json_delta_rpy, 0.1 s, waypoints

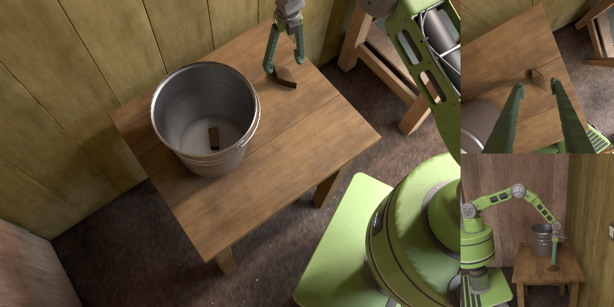R 650 -333 849, -1 1 -100, -67 -74 0, 81. Camera 336 409 1997, 24 -31 -92, -86 -51 -5

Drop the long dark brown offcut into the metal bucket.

{"arm": {"position": {"x": -2.0, "y": -2.4, "z": -25.0}, "rotation": {"roll": -0.5, "pitch": -0.4, "yaw": 0.0}}}
